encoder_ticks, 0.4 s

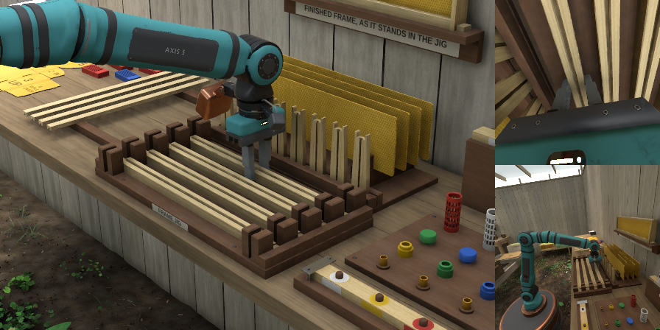R joints 21 12 97 0 71 -94, 717 -260 852, 0 -1 -100, -96 29 0, 27. Base. Camera -499 -1036 1550, 76 50 -43, 54 -84 -2
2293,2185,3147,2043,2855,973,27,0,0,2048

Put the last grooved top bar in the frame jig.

2294,2185,3144,2049,2861,970,38,0,0,2048
